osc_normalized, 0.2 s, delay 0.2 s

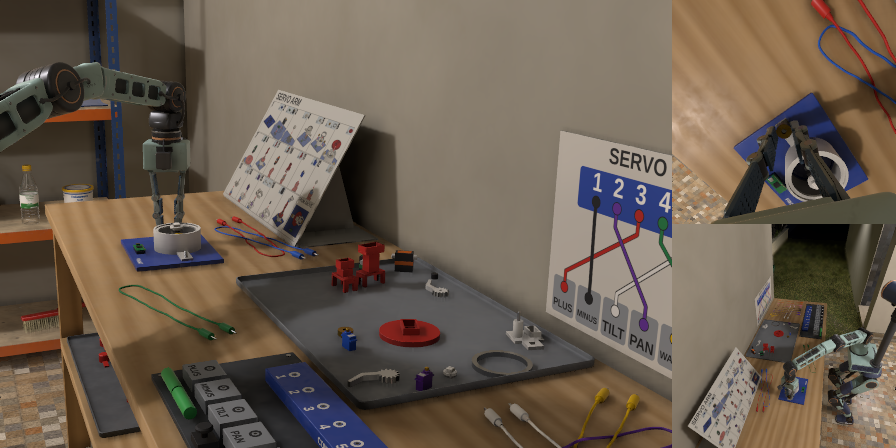R 517 488 49, -1 -1 -100, 92 -39 0, 25. Base. Camera 95 -1373 540, 39 88 -25, 91 -40 1

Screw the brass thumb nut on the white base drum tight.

[-0.004, 0.000, 0.001, 0.000, 0.000, 0.000, 0.42, 0.000, 0.000, 0.000]
